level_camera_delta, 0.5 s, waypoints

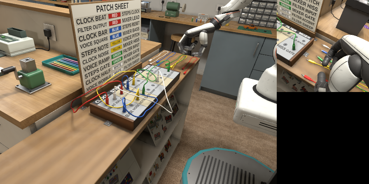R 294 331 958, -17 95 -28, -93 -6 36, 8, tips 25 46 154, 25 88 157, 9 62 105, -14 57 94, -30 55 85. Base. Camera 421, 3 51 86, 100 -6 0

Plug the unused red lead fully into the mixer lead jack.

R507550505485511494501t500500500i500500500m500501500l500500500 B500500500
